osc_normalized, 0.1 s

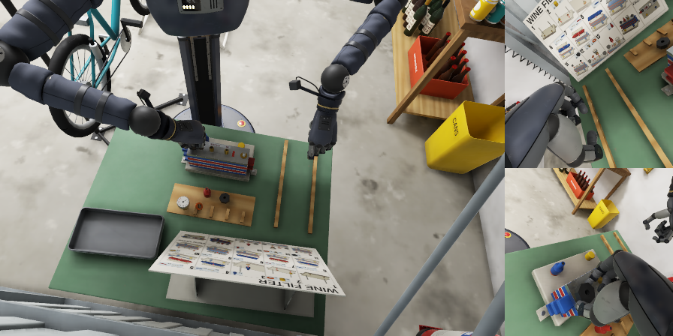R 401 -83 930, 0 0 -100, -21 98 0, 14, tips 15 26 124, 15 66 125, 6 44 71, -10 40 63, -21 39 57. L 491 262 951, 0 0 -100, -94 34 0, 17, tips 17 -24 106, 17 -69 107, 6 -43 74, -9 -40 66, -22 -39 59. Camera 892 -66 1751, -41 16 -90, 21 97 8

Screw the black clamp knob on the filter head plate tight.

[0.000, 0.000, 0.000, 0.001, 0.001, -0.127, 1.00, 0.000, 0.009, -0.001, 0.005, -0.007, -0.001, 0.000, 0.000, -0.007, 0.000, 0.000, -0.008, 0.000, 0.006, -0.014, 0.000, 0.000, 0.000, 0.000, 0.000, 0.000, 0.63, 0.000, 0.000, 0.000, 0.000, 0.000, 0.000, 0.000, 0.000, 0.000, 0.000, 0.000, 0.000, 0.000, 0.000, 0.000]
